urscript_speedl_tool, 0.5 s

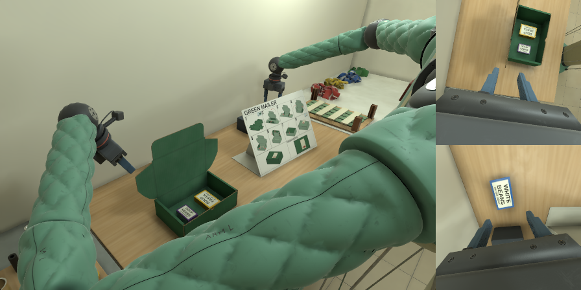R 324 640 1519, 0 100 -1, 79 0 -62, 74. L -263 503 687, 32 88 35, 69 3 -72, 40. Base. Camera 770, 1 53 85, 100 -2 0

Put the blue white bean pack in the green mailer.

speedl(in_tool([0.039, -0.010, 0.083, 0.00, 0.00, 0.08]), a=5) # right
rq_move(84) # right
speedl(in_tool([-0.001, 0.000, 0.000, 0.00, 0.00, 0.00]), a=5) # left
rq_move(161) # left
set_base([0.000, 0.000, -0.002])
